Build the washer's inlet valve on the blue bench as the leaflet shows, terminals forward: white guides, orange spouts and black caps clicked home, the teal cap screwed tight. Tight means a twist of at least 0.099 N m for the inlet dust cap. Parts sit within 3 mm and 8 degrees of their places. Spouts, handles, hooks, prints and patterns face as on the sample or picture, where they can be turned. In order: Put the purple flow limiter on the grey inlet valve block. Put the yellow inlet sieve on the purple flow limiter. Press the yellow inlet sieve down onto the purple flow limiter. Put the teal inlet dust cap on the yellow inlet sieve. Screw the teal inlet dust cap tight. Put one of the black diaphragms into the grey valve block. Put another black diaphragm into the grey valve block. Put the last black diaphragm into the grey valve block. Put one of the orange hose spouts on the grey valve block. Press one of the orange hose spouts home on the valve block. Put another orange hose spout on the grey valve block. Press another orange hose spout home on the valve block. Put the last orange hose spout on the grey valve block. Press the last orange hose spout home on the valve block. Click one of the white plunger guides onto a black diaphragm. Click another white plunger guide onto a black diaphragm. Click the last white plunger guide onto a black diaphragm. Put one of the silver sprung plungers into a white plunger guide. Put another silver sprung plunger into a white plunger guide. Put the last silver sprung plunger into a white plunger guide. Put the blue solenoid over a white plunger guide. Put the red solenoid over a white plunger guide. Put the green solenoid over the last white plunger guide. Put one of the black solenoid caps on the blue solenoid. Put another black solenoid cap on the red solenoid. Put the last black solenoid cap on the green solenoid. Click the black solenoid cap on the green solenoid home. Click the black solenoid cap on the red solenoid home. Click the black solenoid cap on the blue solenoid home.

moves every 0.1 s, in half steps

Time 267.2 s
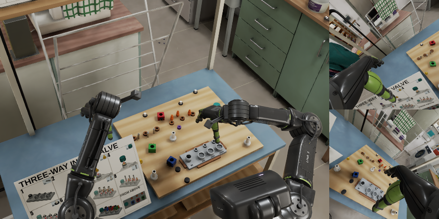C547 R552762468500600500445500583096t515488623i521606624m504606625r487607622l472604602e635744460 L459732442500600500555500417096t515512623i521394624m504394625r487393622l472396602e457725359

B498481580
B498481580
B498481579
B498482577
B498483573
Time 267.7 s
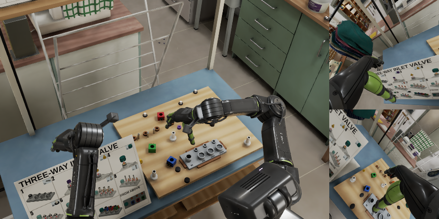C547 R526762462500600500423500564096t515488623i521606624m504606625r487607622l472604602e608744479 L445732411500600501577500437096t515512623i521394624m504394625r487393622l472396602e467725330

B498484567
B498486560
B498488552
B499490543
B499492534
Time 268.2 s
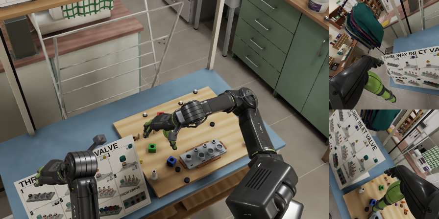C547 R510762454500600500412500547096t515488623i521606624m504606625r487607622l472604602e585744487 L441732387500600501588500453096t515512623i521394624m504394625r487393622l472396602e479725312

L500498497 B499494524
B499497512
hold
hold
hold
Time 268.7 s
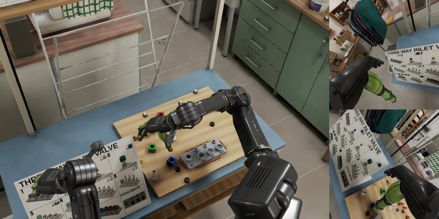C547 R505762451500600500409500542096t515488623i521606624m504606625r487607622l472604602e580744489 L441732380500600501591500459096t515512623i521394624m504394625r487393622l472396602e482725308

hold
hold
hold
E492500
E468498
E435496
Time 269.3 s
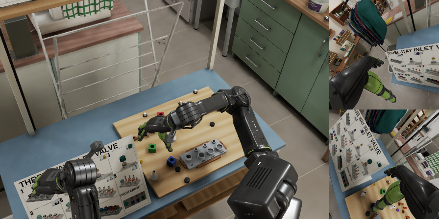C547 R505762451500600500409500542096t515488623i521606624m504606625r487607622l472604602e580744488 L440732380500600500591500459096t515512623i521394624m504394625r487393622l472396602e482725309

E402495
E382494
E379494
E395494
E427496
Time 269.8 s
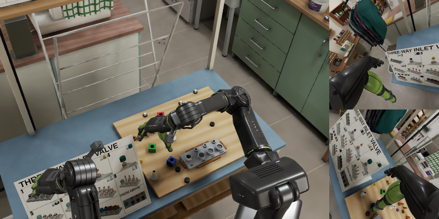C547 R505762451500600500409500542096t515488623i521606624m504606625r487607622l472604602e580744488 L440732380500600500591500459096t515512623i521394624m504394625r487393622l472396602e482725309

hold
hold
hold
hold
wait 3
Rm500498500
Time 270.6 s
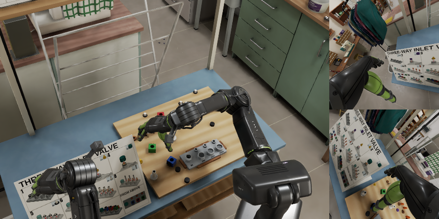C547 R505762451500600500409500542096t515488623i521606624m504606625r487607622l472604602e580744488 L440732380500600500591500459096t515512623i521394624m504394625r487393622l472396602e482725309

Ri498500500m500481499r500489501l500498501
Ri496500500m500456485r500458494l502476507
Ri495500500m502445462r502437467l506446496
Rm502459456r503449447l507439468
Ri498500500m502482469r502477457l505461455
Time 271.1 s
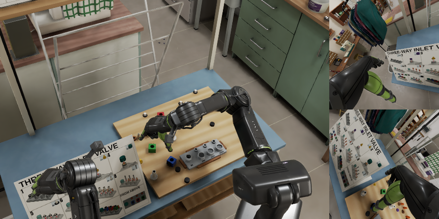C547 R505762451500600500409500542072t515488623i516604624m506545585r490540580l478541587e580744488 L440732380500600500591500459096t515512623i521394624m504394625r487393622l472396602e482725309

Rl501489465
Rm500499494r500500496l500501484
Rt500501500i500499500m500500495r500500495
R502498500502506500500t500512501i500489501l501500497
R503498505502518500500t500514501i500488501
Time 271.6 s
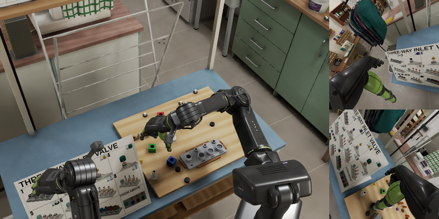C547 R506762451500600500411499545061t515495624i516598625m506544574r490540567l479539561e580744488 L440732380500600500591500459096t515512623i521394624m504394625r487393622l472396602e482725309

R504498509504536503500t500515501i500485501
R505498515507556504500t500513500i500486500e482462486
R506498522509576506500t500513500i500487500e484430476
R508500528508590510500t500513500i500488500e485412466
R512502529505598513500t500512500i500488500e484408458
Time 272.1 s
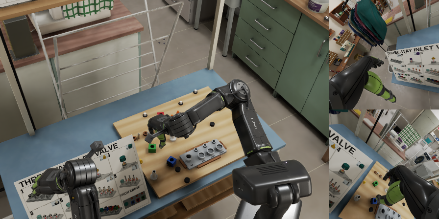C547 R507763458496600507455492589030t515515624i516577625m506544574r490540566l479539560e577731484 L440732380500600500591500459096t515512623i521394624m504394625r487393622l472396602e482725309

R516504530501600516500t500510500i500489500e485412452
R520506533496598518500t500508500i500495500e494420452
R524510533490598520500t500502500i499497500e502426451
R526512534481596523500i499500500e509446465
R528514534472596525500t500506498i500491498m500500499r500501499l500500499e515484495
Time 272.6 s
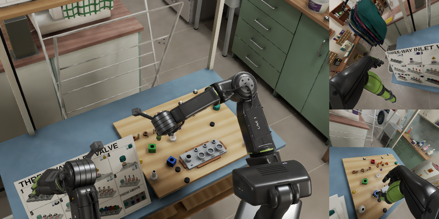C547 R512766466484599505543503590019t515523624i515570625m506543574r490540566l479539560e576711472 L440732380500600501591500459096t515512623i521394624m504394625r487393622l472396602e482725309

R527518536464592525500t500501500i500498500m500500501e522518521
R525522538456588526500t500509498i501492498m500500499r500501498l500500498e531536537
R516520540450586524500t500498501i500502501m500500501r500500501l501500500e537544540
R508518540448584522500t500498501i500503501r500500501l500500501e534554542
R500516539445582519500t500496501l500500501e529556537
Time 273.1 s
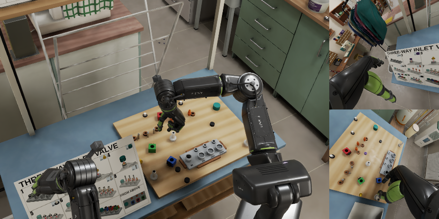C547 R514771476458590485587544521015t515526624i516567626m506543574r490540566l479539560e585720481 L441732381500600500591500459096t515512623i521394624m504394625r487393622l472396602e482725309

R492512537443580517500
R485510536442578513500
R477508534441578508500
R473506531440576506500
R470504527440574504500
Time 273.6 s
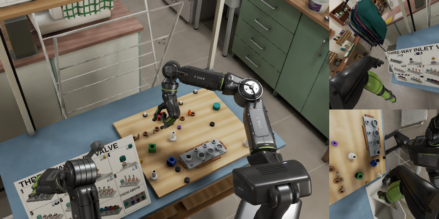C547 R508773486436574478566538436016t515525624i516568626m506543574r490540566l479539560e589733487 L440732381500600500591500459096t515512623i521394624m504394625r487393622l472396602e482725309

R467502524440574502500e510536512
R465502519438572502500e514532511
R464502515438572502500
R465502513437570499500
R465500509437568499500
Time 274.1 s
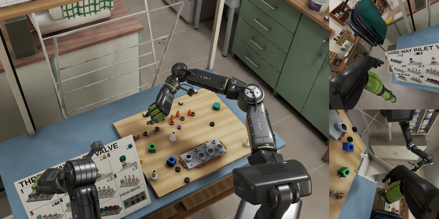C547 R497774492424563485508486401016t515525624i516568626m506543574r490540566l479539560e594742490 L441732381500600500591500459096t515512623i521394624m504394625r487393622l472396602e482725308

R464500505437568499500
R465502499437568499500
R468504496439566500500
R471504492439566500500
R476504487439568498500
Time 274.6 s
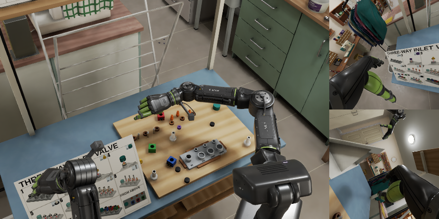C547 R488775494420560498454436439016t515525624i516568626m506543574r490540566l479539560e606751492 L441732381500600500591500459096t515512623i521394624m504394625r487393622l472396602e482725308

R487508485448562495500
R497510485459552492500
R503510486466546489500
R516512491473540484500
R533520499480534478500e526496495
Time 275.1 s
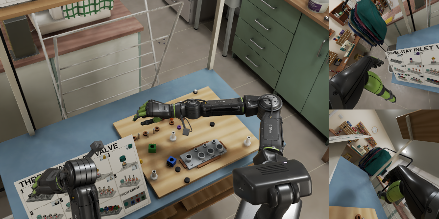C547 R489779493429570510430430490016t515525624i516568626m506543574r490540566l479539560e615755491 L440732381500600500591500459096t515512623i521394624m504394625r487393622l472396602e482725308

R542518505485530472500
R545522507492518470500
R544516513497506473500
R544516515499500473500
R544516515501496474500
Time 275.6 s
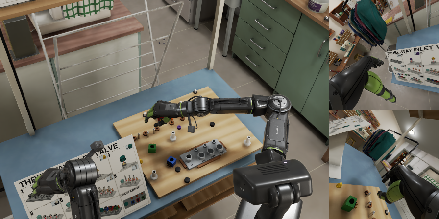C547 R502786496450586513414450502016t515525624i516568626m506543574r490540566l479539560e622754489 L441732381500600500591500459096t515512623i521394624m504394625r487393622l472396602e482725308

R552516525502490470500
R560516535501482467500
R565514540501474465500
R573518550500464461500
R578520559497460463500
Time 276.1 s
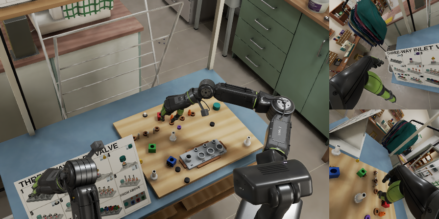C547 R520792508478597505404479481016t515525624i516568626m506543574r490540566l479539560e625755488 L441732381500600500591500459096t515512623i521394624m504394625r487393622l472396602e482725308

R572524556495460466500
R558530547493466472500
R540540533496476481500
R525550519498486489500
R513552507499494494500
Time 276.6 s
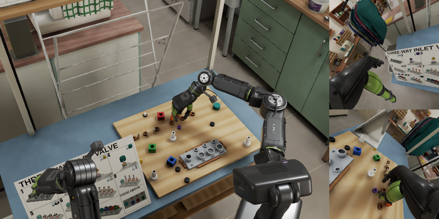C547 R532803518495600498409494460016t515525624i516568626m506543574r490540566l479539560e618753490 L440732381500600500591500459096t515512623i521394624m504394625r487393622l472396602e482725308

R506544499
R503530496
R501518496
hold
hold
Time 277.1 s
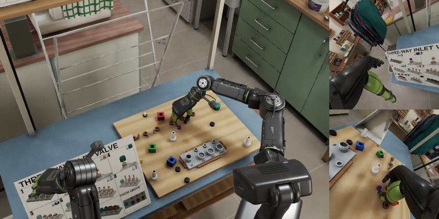C547 R533809518496600498409495459016t515525624i516568626m506543574r490540566l479539560e617754490 L440732381500600500591500459096t515512623i521394624m504394625r487393622l472396602e482725308

hold
R500498498
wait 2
R498500498
R496506499
R496514499
R496518499
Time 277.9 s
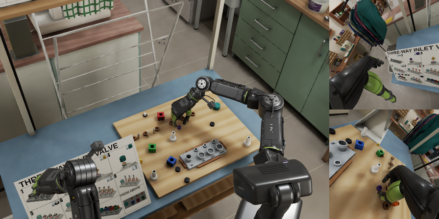C547 R532812518496600498409495459016t515525624i516568626m506543574r490540566l479539560e616754491 L441732381500600500591500459096t515512623i521394624m504394625r487393622l472396602e482725308

R496518499t500503500i499497500
R498514498t500505500i500494500
R501510496t500505500i500494500
Rt500505500i501493500
R500500498t500504500i501493500
